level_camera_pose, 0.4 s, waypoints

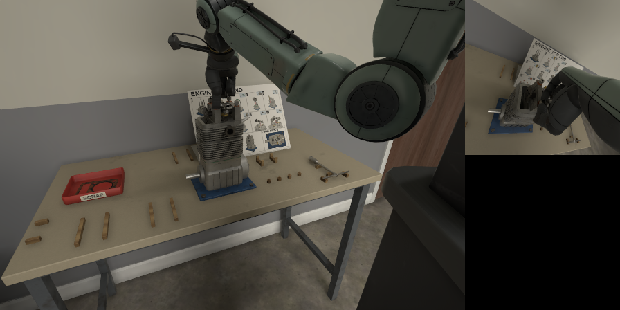R -43 182 665, -1 100 0, 4 0 100, 1, tips 23 41 128, 25 69 130, 8 54 76, -13 51 68. Base. Camera 1218, -1 45 90, 100 1 0
R489545416499600500504500600001t500500500i500500500m500500500r500500500 B500500500

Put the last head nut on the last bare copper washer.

R489546416500600500543500590000t500503498i501496499
